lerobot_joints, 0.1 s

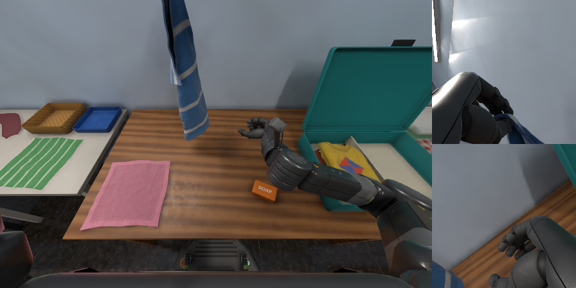R joints 48 46 -62 141 -4 -85 143, 459 -105 231, 64 64 -42, 71 -71 0, 35, tips 15 22 124, 21 71 125, 4 72 125, -13 73 122, -28 74 109. L joints 141 5 -110 76 51 -105 91, 579 107 591, 57 52 -64, -47 -44 -77, 0, tips 14 -41 123, 21 -55 125, 4 -55 124, -13 -51 122, -28 -53 109. Torso joints 264. Base. Head 0 48. Camera 102 -2 587, 62 0 -78, 0 -100 0
{"right_j1.pos": 48.0, "right_j2.pos": 45.8, "right_j3.pos": -62.4, "right_j4.pos": 141.0, "right_j5.pos": -3.5, "right_j6.pos": -85.4, "right_j7.pos": 143.5, "right_grip.pos": 36, "right_thumb_x.pos": 14.9, "right_thumb_y.pos": 22.1, "right_thumb_z.pos": 124.3, "right_index_x.pos": 21.0, "right_index_y.pos": 71.4, "right_index_z.pos": 125.1, "right_middle_x.pos": 4.0, "right_middle_y.pos": 72.0, "right_middle_z.pos": 125.2, "right_ring_x.pos": -12.5, "right_ring_y.pos": 72.6, "right_ring_z.pos": 121.7, "right_little_x.pos": -28.1, "right_little_y.pos": 74.4, "right_little_z.pos": 109.2, "left_j1.pos": 140.9, "left_j2.pos": 5.5, "left_j3.pos": -110.1, "left_j4.pos": 76.5, "left_j5.pos": 51.3, "left_j6.pos": -104.9, "left_j7.pos": 90.7, "left_grip.pos": 0, "left_thumb_x.pos": 14.3, "left_thumb_y.pos": -41.3, "left_thumb_z.pos": 122.6, "left_index_x.pos": 20.7, "left_index_y.pos": -55.4, "left_index_z.pos": 124.9, "left_middle_x.pos": 3.8, "left_middle_y.pos": -54.9, "left_middle_z.pos": 124.3, "left_ring_x.pos": -12.7, "left_ring_y.pos": -51.4, "left_ring_z.pos": 121.6, "left_little_x.pos": -27.8, "left_little_y.pos": -53.4, "left_little_z.pos": 109.5, "t1.pos": 264.3, "forward.pos": 0.0, "left.pos": 0.0, "turn_left.pos": 0.0, "pan.pos": 0.0, "tilt.pos": 48.0}

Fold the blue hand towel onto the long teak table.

{"right_j1.pos": 48.0, "right_j2.pos": 45.8, "right_j3.pos": -62.4, "right_j4.pos": 141.0, "right_j5.pos": -3.5, "right_j6.pos": -85.3, "right_j7.pos": 143.5, "right_grip.pos": 37, "right_thumb_x.pos": 15.1, "right_thumb_y.pos": 21.9, "right_thumb_z.pos": 124.3, "right_index_x.pos": 21.1, "right_index_y.pos": 72.0, "right_index_z.pos": 125.1, "right_middle_x.pos": 4.1, "right_middle_y.pos": 71.9, "right_middle_z.pos": 125.3, "right_ring_x.pos": -12.6, "right_ring_y.pos": 72.5, "right_ring_z.pos": 121.7, "right_little_x.pos": -27.9, "right_little_y.pos": 75.0, "right_little_z.pos": 109.2, "left_j1.pos": 140.3, "left_j2.pos": 2.9, "left_j3.pos": -110.7, "left_j4.pos": 72.5, "left_j5.pos": 51.6, "left_j6.pos": -107.1, "left_j7.pos": 90.1, "left_grip.pos": 0, "left_thumb_x.pos": 16.2, "left_thumb_y.pos": -51.6, "left_thumb_z.pos": 118.6, "left_index_x.pos": 20.6, "left_index_y.pos": -47.9, "left_index_z.pos": 122.2, "left_middle_x.pos": 4.1, "left_middle_y.pos": -52.6, "left_middle_z.pos": 123.2, "left_ring_x.pos": -12.7, "left_ring_y.pos": -51.4, "left_ring_z.pos": 121.6, "left_little_x.pos": -27.7, "left_little_y.pos": -53.3, "left_little_z.pos": 109.5, "t1.pos": 264.3, "forward.pos": 0.0, "left.pos": -0.2, "turn_left.pos": 0.0, "pan.pos": 0.1, "tilt.pos": 47.9}
